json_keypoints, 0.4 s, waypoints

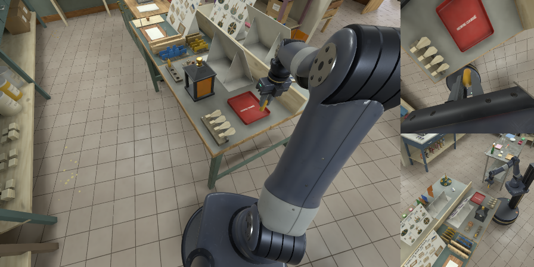R 539 5 1079, 0 1 -100, 42 -91 -1, 19. Base. Camera 8 170 1590, 53 11 -84, 21 -98 0
{"arm": {"points": [538.3, 4.2, 1198.7, 530.6, 23.0, 1078.8, 547.0, -12.4, 1078.6]}, "base": [0.0, 0.0, 0.000]}

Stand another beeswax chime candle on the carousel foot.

{"arm": {"points": [538.9, 3.0, 1198.5, 531.9, 20.2, 1078.7, 546.6, -11.5, 1078.4]}, "base": [35.6, -35.7, 0.000]}
